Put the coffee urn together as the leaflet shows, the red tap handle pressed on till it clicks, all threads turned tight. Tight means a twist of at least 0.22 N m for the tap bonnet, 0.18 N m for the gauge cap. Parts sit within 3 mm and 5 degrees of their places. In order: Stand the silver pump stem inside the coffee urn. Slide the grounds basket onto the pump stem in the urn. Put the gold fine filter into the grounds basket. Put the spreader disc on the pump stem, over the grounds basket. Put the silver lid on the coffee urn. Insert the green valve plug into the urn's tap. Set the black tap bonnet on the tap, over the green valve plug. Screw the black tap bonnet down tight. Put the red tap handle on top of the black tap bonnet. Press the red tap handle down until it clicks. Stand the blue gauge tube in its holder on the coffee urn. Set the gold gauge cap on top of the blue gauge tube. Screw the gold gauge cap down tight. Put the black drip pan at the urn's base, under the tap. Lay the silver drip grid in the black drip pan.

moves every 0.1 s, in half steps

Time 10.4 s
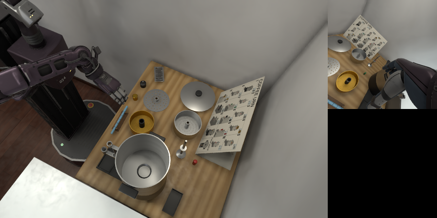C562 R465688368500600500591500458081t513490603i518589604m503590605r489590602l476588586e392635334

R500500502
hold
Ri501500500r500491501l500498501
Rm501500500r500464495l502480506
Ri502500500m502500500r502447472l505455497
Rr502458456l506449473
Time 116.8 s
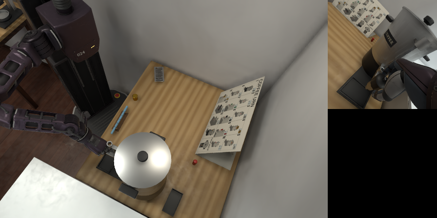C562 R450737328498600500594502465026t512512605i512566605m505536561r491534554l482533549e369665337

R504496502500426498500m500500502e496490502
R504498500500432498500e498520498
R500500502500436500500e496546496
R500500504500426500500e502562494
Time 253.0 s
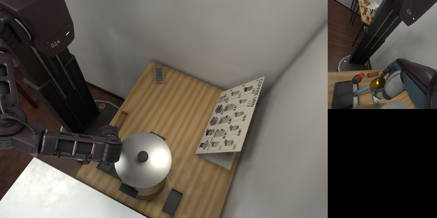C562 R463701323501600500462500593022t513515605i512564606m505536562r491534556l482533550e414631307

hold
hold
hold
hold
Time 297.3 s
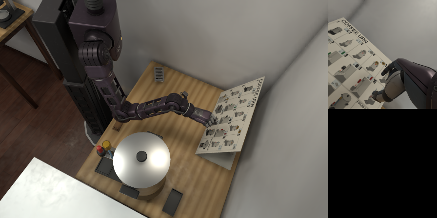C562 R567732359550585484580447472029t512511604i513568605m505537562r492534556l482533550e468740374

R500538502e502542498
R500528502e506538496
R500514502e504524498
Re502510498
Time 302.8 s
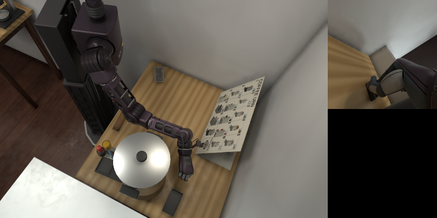C562 R542764303487587452522456413001t538525591i514540605m506536562r492533556l481532551e481743375

Rt513487503
Rt511491501
Rt509493501
Rt507496500
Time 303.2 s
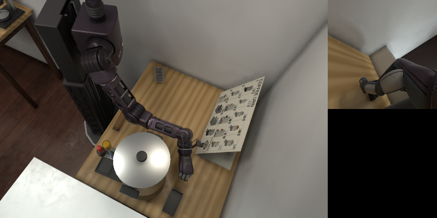C562 R542764303487587452522456413013t552513594i514540605m506536562r492533556l481532551e481743375

Rt507497499
Rt507498498
Rt507498498
R500498500t506499497
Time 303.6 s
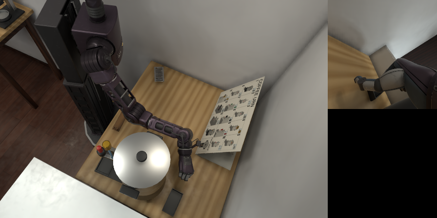C562 R542764303487587452522456413018t562508592i514540605m506536562r492533556l481532551e481743375

Rt506500496
Rt506501496
Rt505501496
Rt505501496
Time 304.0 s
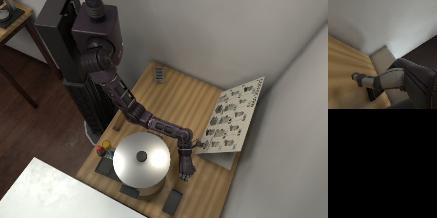C562 R542764303487587452522456413017t569508587i514540605m506536562r492533556l481532551e481742374

Rt505501496
R494504494500504502500t505501496
R487510481498510504500t505501496e512492499
R478518469498516506500t505502496e522486501
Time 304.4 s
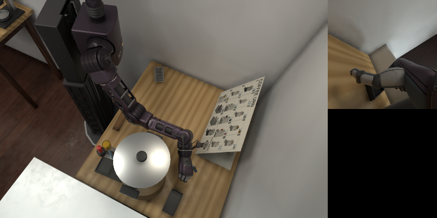C562 R541764302486587453521456413016t575510583i514540605m506536562r492533556l481532551e482742374

R474524464500518506500t505502496e524482493
R471526460500520506500t504502495
R471526458500518504500t505503494
R476524461498514504500t506503493
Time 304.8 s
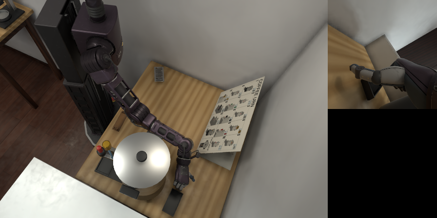C562 R535770293475586455510456411013t582513576i514540605m506536562r492533556l481532550e486738371

R480522469500508502500t506503492
R487514479500504502500t506504491
R491510489t506504491
R496504496t506504491
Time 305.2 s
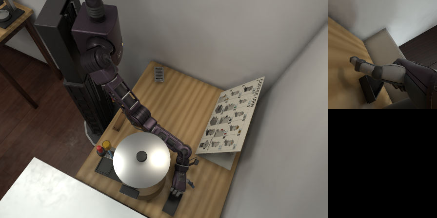C562 R532774287472585456507456410008t590517565i514540605m506536562r492533556l481532550e487735367

Rt505505491
Rt504505490
Rt503504492
hold
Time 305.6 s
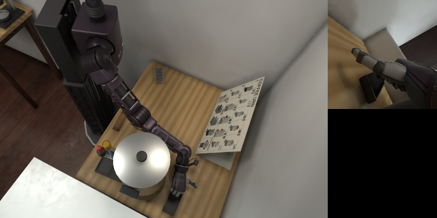C562 R532774287472585456507456410002t596523553i514540605m506536562r492533556l481532550e487735367

hold
R500510502
R500522504500500498500
R500528506
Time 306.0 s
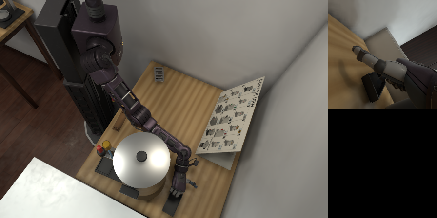C562 R532776287472586456507456410001t596524552i514540605m506536562r492533556l481532550e488734366

R503526510500496496500
R507516520500486496500
R512506533500478494500
R515500543500472492500
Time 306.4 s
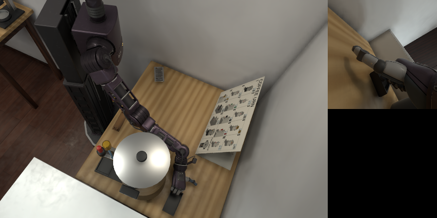C562 R534780290477586455511456411002t596524552i514540605m506536562r492533556l481532550e484738369

R515498547499468490500
R513500551501464490500
R509500554501462490500
R505498556501462490500e429534518
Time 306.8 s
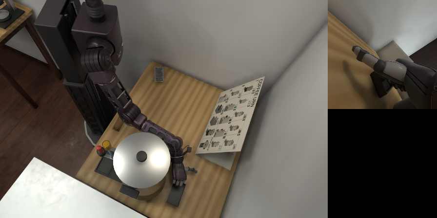C562 R538780301496588452531455416002t596524552i514540605m506536562r492533556l481532550e473747376

R504498558503462490500e429528510
R504500558507462492500
R504500558509462491500
R506498558512462493500
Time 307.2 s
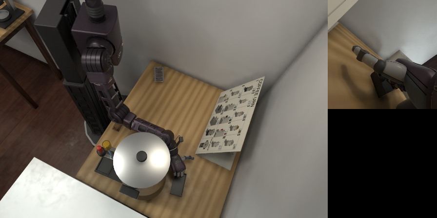C562 R539780312514589457549456425002t596524551i514540605m506536562r492533556l481532550e460751377

R505498556514462495500
R505498556514462497500
R505500556514462497500
R507500556514464497500
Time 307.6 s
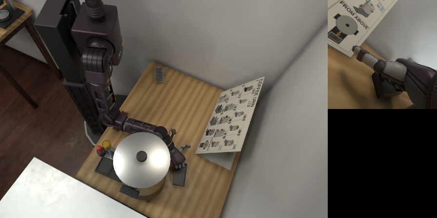C562 R540780324526592470567461436002t596524551i514540605m506536562r492533556l481532550e449751373

R508500558516464497500
R508498562516462497500
R508498564516464501500
R510498569514468507500
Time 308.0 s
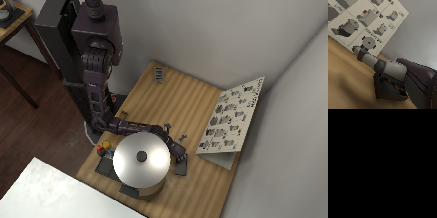C562 R542780336532594487581466451002t596524551i514540605m506536562r492533556l481532550e443748365

R513500575513472513500
R515500579513476515500
R517498579513478517500e525488478
R517498577513478517500e528484472
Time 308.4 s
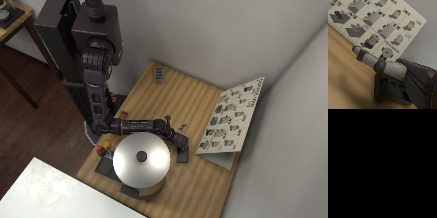C562 R544780350525597500590477463002t596524551i514540605m506536562r492533556l481532550e446746361

R515498577511476517500
R513498575511476517500
R513498573511478515500
R512498563511482513500
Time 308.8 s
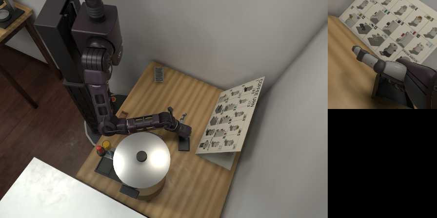C562 R547780368511599511597492478002t596524551i514540605m506536562r492533556l481532550e453744359

R511498551507486512500
R508490538504490508500
R503482524504492506500
R500470502504496504500
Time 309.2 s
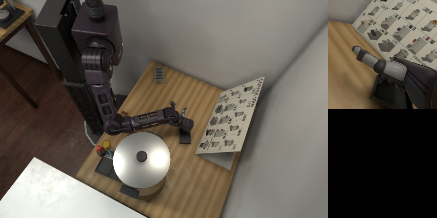C562 R548778376504599515599499486002t596524551i514540605m506536562r492533556l481532550e458744360

R497464482506498502500
R496470468508500500500
R496480462510500497500
R497492476508500498500
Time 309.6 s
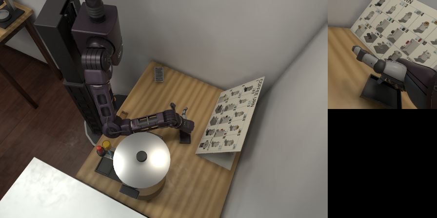C562 R547773371503598521599500487002t596524551i514540605m506536562r492533556l481532550e457741355

hold
hold
hold
hold
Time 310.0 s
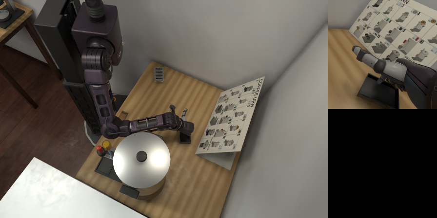C562 R547773369504597522599499487002t596524551i514540605m506536562r492533556l481532550e457741354

hold
R500502500
hold
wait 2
Rt499499502i499503501
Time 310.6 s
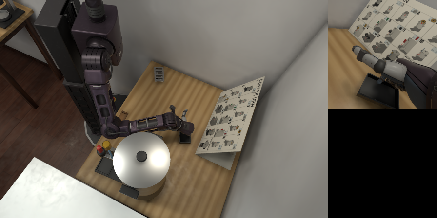C562 R547773369504597522599499487002t596524552i514540605m506536562r492533556l481532550e457741354

Rt491487519i498514503
Rt472476537i498531503
Rt448472543i499540499l501500500
Rt432478531i500535496
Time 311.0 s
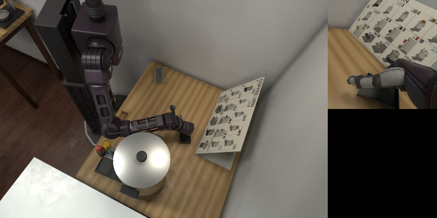C562 R547773369504597522599499487047t557496595i512575607m506536562r492533556l482532550e457741354

Rt444489515
hold
hold
hold
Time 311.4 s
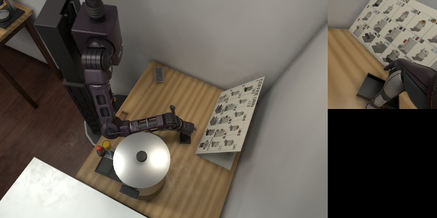C562 R547773369504597522599499487061t514489603i513589604m506536562r492533556l482532550e457741354

Re500506508
Re502518526
Re505526544
Re505526546
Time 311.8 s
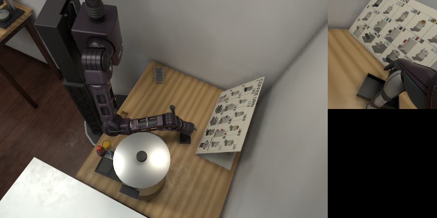C562 R547773369504597523599499487061t513489603i513589604m506536562r492533556l482532550e457744359

hold
hold
hold
R495492488504494500500t499504501i500496501
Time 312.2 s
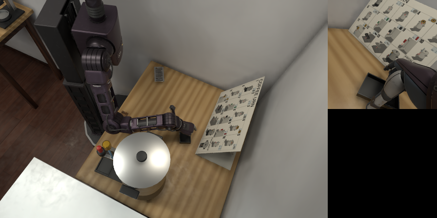C562 R547773369504597523599499487061t513489603i513589604m506536562r492533556l482532550e457745362

R492488474506488502500t500515504i500485504m500500498r500500498l501501498
R490488465508484501500t500507502i500493502m499500500r500500499l500501499
R490494467508486500500t500499500i500503499
R493496476506490500500m500500501r500500501l500500501
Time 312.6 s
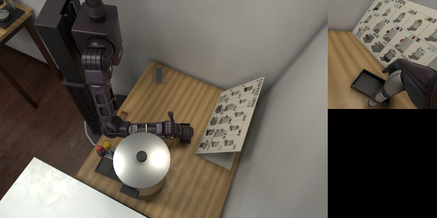C562 R546771363501596528600500496048t513497605i513579607m505536562r492533555l482533549e457742356

hold
R500500498502498500500
hold
hold
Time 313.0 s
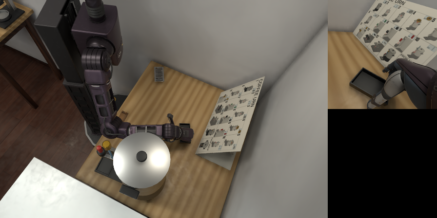C562 R545771362500596529600500498053t513493604i513582606m505536562r492533555l482533550e456741355

hold
R502514504498498500500t500505500i500499499
R506530504498494500500i500499499
R504540504t500504500i500500499
R502536502t500504500i500502499
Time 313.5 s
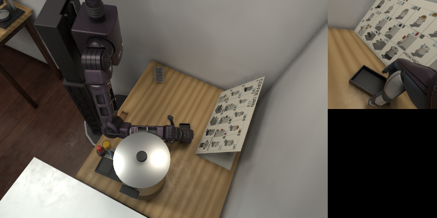C562 R546776362500596529600500501046t513498605i513578607m505536562r492533555l482533550e457742356

R500524502t500504500i500503499
Rt500504500i500506499
Rt500504500i500508498
Rt500504500
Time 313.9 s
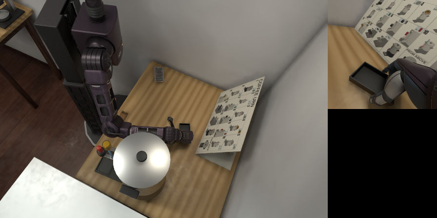C562 R546779362500596529600500501043t513503605i513581606m505536562r492533555l482533550e457742357

Rt500504500
Rt500503500
Rt500503500
Rt500503500
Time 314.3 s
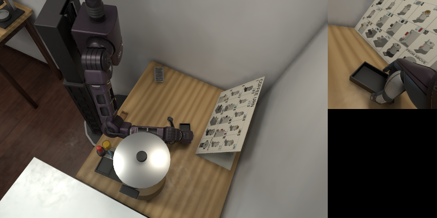C562 R546779362500596529600500501041t513506605i513583606m505536562r492533555l482533550e457742357

Rt500499500
Rt500503500i500496501
Rt500502500i500498500
Ri500498500
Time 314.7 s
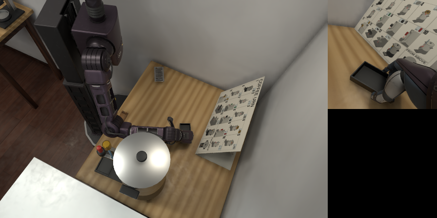C562 R546779362500596529600500501037t513509605i513580606m505536562r492533555l482533550e457742357

Rt500498500i500503499
Rt500507500i500496501m500500499r500500499l500500499
Rt501517498i500488501m500500497r500500497l500500498
Rt501521497i500483501l501500498
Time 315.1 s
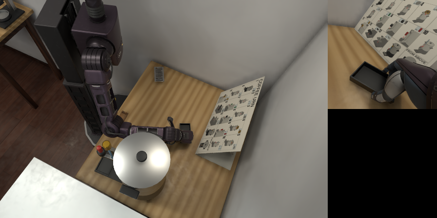C562 R546779362500596529600500501034t513510605i513578607m505536561r492533554l482533549e457742357

Rm500500497r500500497l501500498
Rt501520496i501482500m500500497l501500498
Rr500500498l500500498
Rm500500497r500500498l500500498
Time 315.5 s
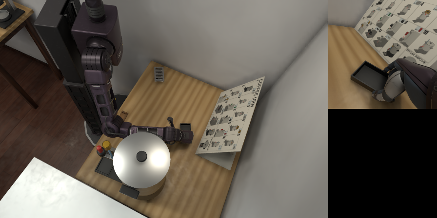C562 R546779362500596529600500501032t513512604i512577607m505536557r492533551l482533546e457742357

R500490502r500500498l500500498
R500478502
R499464508m500500498r500501498l500501498
R495456516
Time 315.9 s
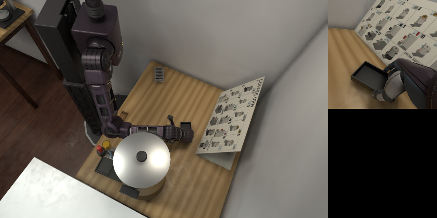C562 R546774363500596529600500501032t513512604i512577607m505536554r492534549l482534544e457742356

R493458522
R493466522t501518497m500501499r499501499l500501499
R495480518
R497492510
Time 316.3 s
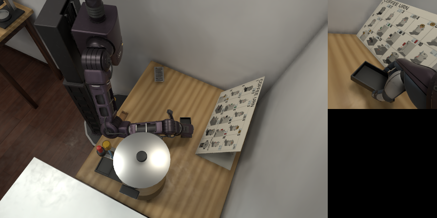C562 R545769366500596528600500501033t512512604i512577607m505537553r491535547l482535543e457741355

hold
Rr500501499
hold
R500498502 B499500500
B493502502
B483506505
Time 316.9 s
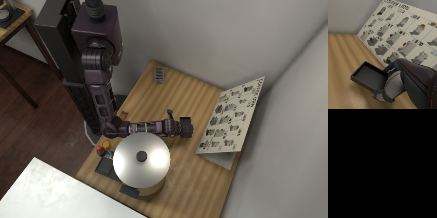C562 R544769366499596529600500501033t512512604i512577607m505537553r491536547l482535543e456741355

B471510508
B460514511
B450517513
B442520515
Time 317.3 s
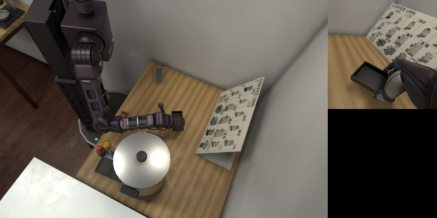C562 R532769377499596529600500504033t512512604i512577607m505537553r491536547l482535543e444741363

B438521517
B436521518
B436521518
B438521516
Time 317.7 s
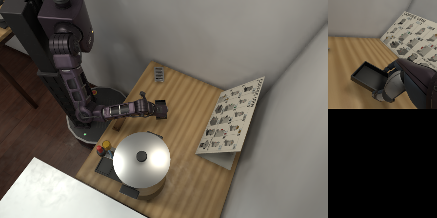C562 R509769393497596528600500509033t512512604i512577607m505537553r491536547l482535543e423741375

B442519515
B449517514
B457514512
B468511509
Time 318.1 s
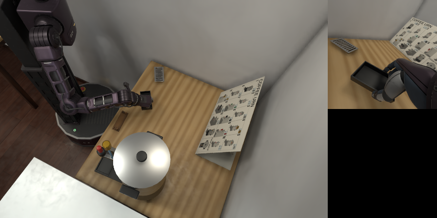C562 R490768406496596528599500513033t512512604i512577607m505537553r491536547l482535543e404741384

B480507505
hold
hold
hold
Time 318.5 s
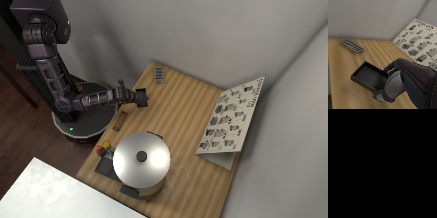C562 R486769408496596528599500514033t512512604i512577607m505537553r491536547l482535543e400741386

R500494502 B499500500
R496480502e500482500
R496464502e500464500
R498456502e500454500
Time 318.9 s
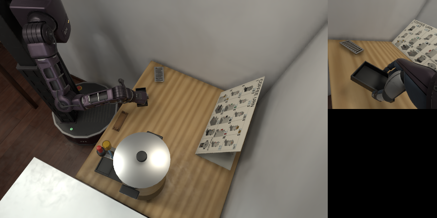C562 R485765408496596528599500514033t512512604i512577607m505537553r491536547l482535543e400738386

R500462502e500458500
R500474502e500472500
R500490502
hold
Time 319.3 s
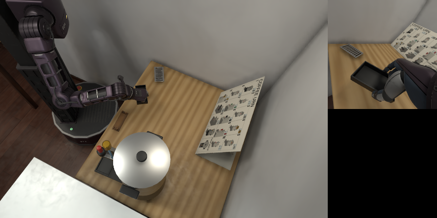C562 R485760408496596528599500514033t512512604i512577607m505537553r491536547l482535543e400732386

hold
hold
hold
R483500489500502500500e481492479
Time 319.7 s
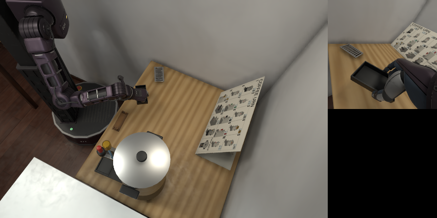C562 R485760408496596528599500514033t512512604i512577607m505537553r491536547l482535543e400732386

R462502474500506500500e458484463
R437504458500510500500e429480458
R421506447502512500500e410482466
R410508436502514500500e396480472
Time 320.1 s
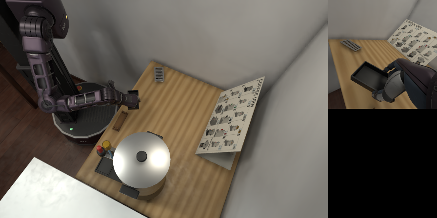C562 R473761399498596529600500506033t512512604i512577607m505537553r491536547l482535543e387729379

R408508432500514500500e397478480
R409508428500514500500
R413510421500516500500
R417512417500516500500
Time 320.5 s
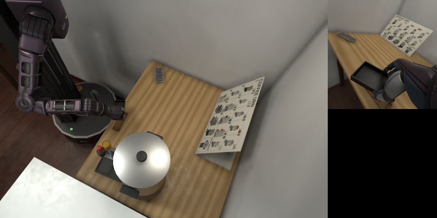C562 R457762385502595530600499497033t512512604i512577607m505537553r491536547l482535543e367724375

R419512417500516502500
R424512413502516502500
R430510408502516500500
R434510404500516500500
